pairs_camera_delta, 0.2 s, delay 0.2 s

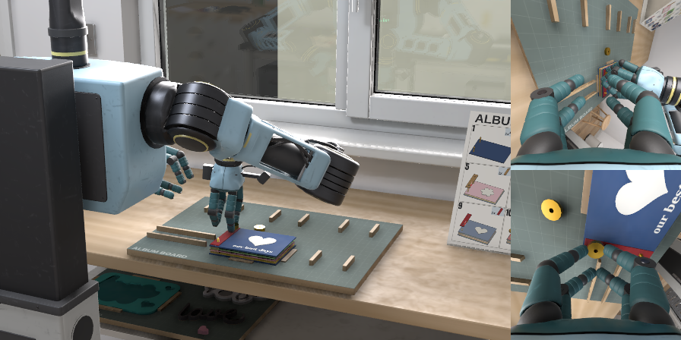R -66 111 1825, -7 95 32, -20 30 -93, 19, tips 18 -17 130, 19 17 131, -19 8 127, -19 -7 127. L -171 30 1887, 73 67 -9, 55 -66 -51, 31, tips 19 23 131, 19 -24 131, -19 -24 131, -19 24 131. Base. Camera 1513, -1 -95 -30

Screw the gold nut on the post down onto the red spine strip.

R: position x=+12 y=-4 z=+13 rotation rx=+0.6 ry=+58.5 rz=+18.7 grip=-15 thumb thumb_x=+0 thumb_y=+8 thumb_z=-3 index index_x=-1 index_y=-14 index_z=-5 middle middle_x=+0 middle_y=-2 middle_z=-1 ring ring_x=+0 ring_y=+2 ring_z=-1 | L: position x=+0 y=+0 z=+0 grip=+1 thumb thumb_x=+0 thumb_y=+1 thumb_z=+0 index index_x=+0 index_y=+0 index_z=+0 middle middle_x=+0 middle_y=-1 middle_z=+0 ring ring_x=+0 ring_y=+0 ring_z=+0 | base forward=+0 left=+0 turn_left=+0.0
